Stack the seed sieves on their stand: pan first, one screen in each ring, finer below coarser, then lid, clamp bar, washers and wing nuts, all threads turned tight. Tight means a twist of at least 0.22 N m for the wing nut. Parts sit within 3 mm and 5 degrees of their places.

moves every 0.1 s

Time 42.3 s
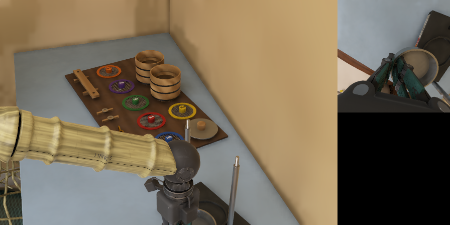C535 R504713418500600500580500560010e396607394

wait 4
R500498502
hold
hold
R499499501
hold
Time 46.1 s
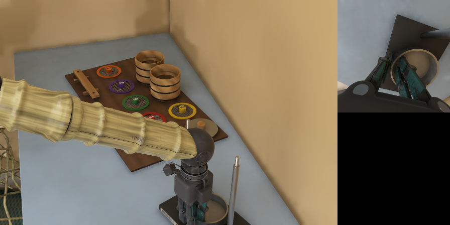C535 R514724442500600500580500560022e414608408

hold
R500497501
R500487501
R498476501
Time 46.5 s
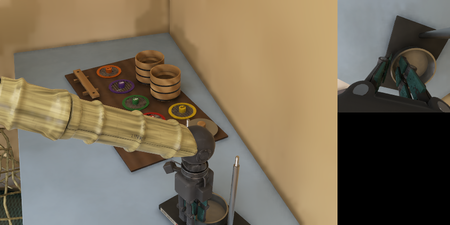C535 R514720442500600500580500560022e414607408

R490471504500500500503e487488492
R480473508e482488488
R468480515e478488485
R459486522e477488485
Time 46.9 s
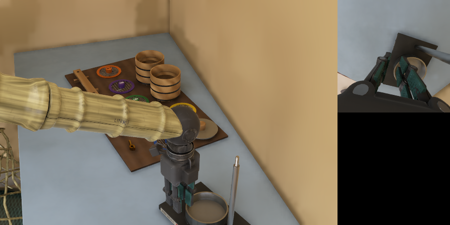C535 R504710447501600500580499560025e406601403

R458490530e482488490
R462492537e490488497
R468494543e498487504
R473494547e506488510
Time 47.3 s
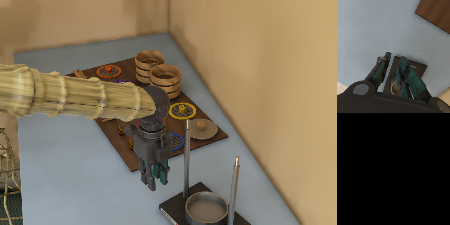C535 R489707464501600500580499560025e401596401

R480493550e513488516
R486494552e519487522
R492495553e524487528
R497495554e526488531
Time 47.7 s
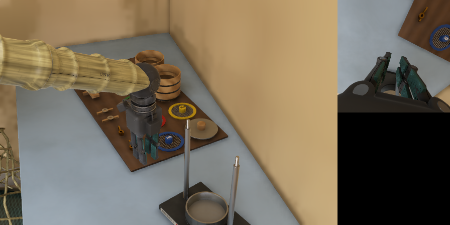C535 R484705486501600500580500560025e408590410

R500494554e527490534
R500494554e526490535
R500494554e525491536
R501495553e525493538
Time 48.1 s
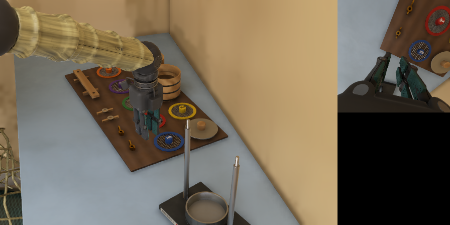C535 R485702510500600500580500560025e420585426

R501495553e523493538
R501494553e522494539
R501494553e521495540
R501494553e519496540
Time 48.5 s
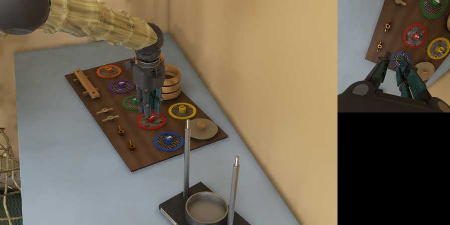C535 R486700533500600500580500560025e430582443

R501495553e518498542
R501495553500500501500e517498542
R501494553e516499543
R501495553e514500542
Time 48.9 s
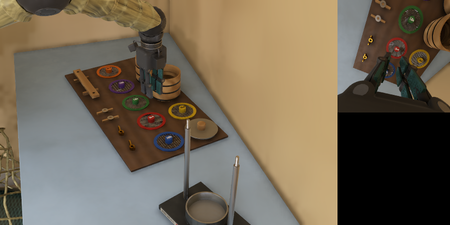C535 R487698556499600500580501560025e438581462

R501495553e512501542
R501495553e511502544
R501496553e509502543
R500497552e508504542
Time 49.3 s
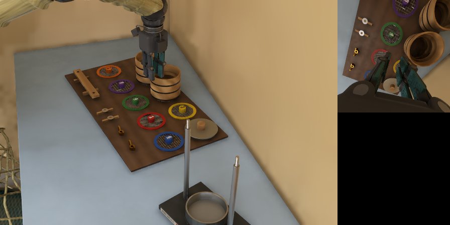C535 R488696580499600500580501560025e444581481

R500500548e507506539
R499503542e506507535
R498506530e504507526
R498507518e503506516
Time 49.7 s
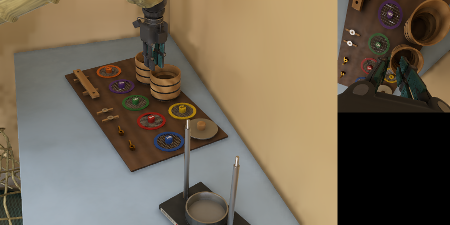C535 R488698596499600500580501560025e447584497

R499504508
hold
hold
hold
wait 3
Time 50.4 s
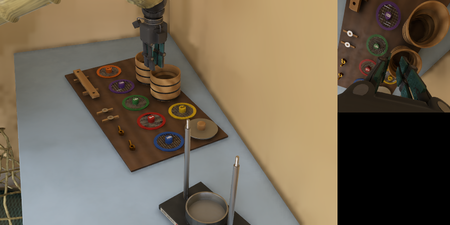C535 R488698597500600500580500560025e447585498

hold
hold
R500500499
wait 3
R500514493
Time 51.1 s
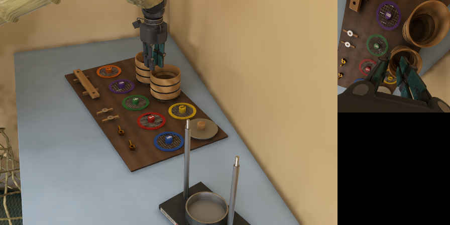C535 R488698597500600500580500560025e447585498

R500527487
R500528490
R500520497e504511500
R499513500e503509500
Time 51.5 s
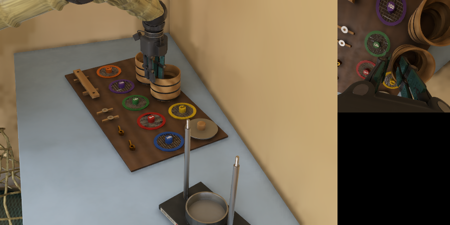C535 R488709593500600500580500560025e449590497

R499507500
R500503500
R500501500
hold
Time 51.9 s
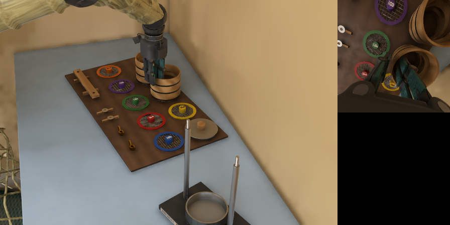C535 R488711593500600500580500560025e449591498

R500500500500500500475
hold
hold
hold
